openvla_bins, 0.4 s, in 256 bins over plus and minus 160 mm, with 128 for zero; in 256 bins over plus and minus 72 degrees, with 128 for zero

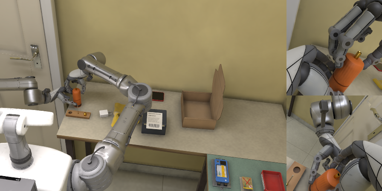R -347 -23 1748, -5 75 66, -98 -18 12, 46, tips 14 20 134, 25 82 136, 7 82 135, -11 43 71. L -359 26 1792, 83 46 30, -9 65 -76, 34, tips 14 -25 134, 26 -75 135, 7 -75 135, -11 -47 60. Base. Camera 1241, 6 -76 -65

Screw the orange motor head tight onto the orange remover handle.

127 127 128 132 73 81 114 128 128 128 128 128 128 128 128 128 128 128 128 128 128 128 128 128 128 47 128 128 128 128 128 128 128 128 128 128 128 128 128 128 128
